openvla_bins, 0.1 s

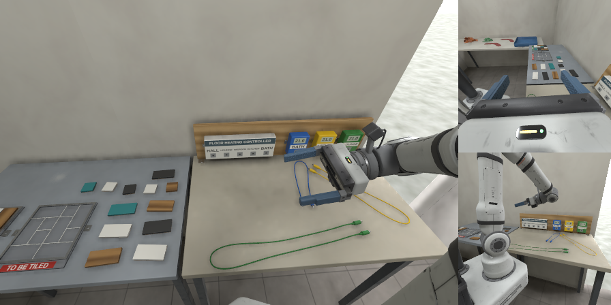R 150 55 441, -97 21 12, -6 -70 71, 110. Base. Head 14 40. Camera 676, 0 -77 -64

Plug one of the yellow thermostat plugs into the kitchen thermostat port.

128 134 133 128 128 128 255 128 128 128 128 128
